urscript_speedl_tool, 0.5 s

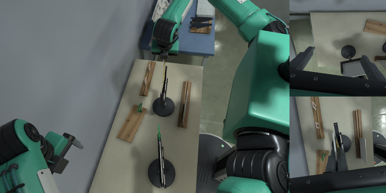R 52 581 575, 5 96 28, 99 0 -17, 2. L -260 480 83, 0 100 0, 40 0 92, 110. Base. Camera 996, -7 84 53, 100 8 0

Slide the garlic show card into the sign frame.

speedl(in_tool([0.012, -0.002, -0.013, -0.01, 0.65, 0.00]), a=5) # right
rq_move(255) # right
speedl(in_tool([0.000, 0.000, 0.000, 0.00, 0.00, 0.00]), a=5) # left
rq_move(0) # left
set_base([0.000, 0.000, 0.000])
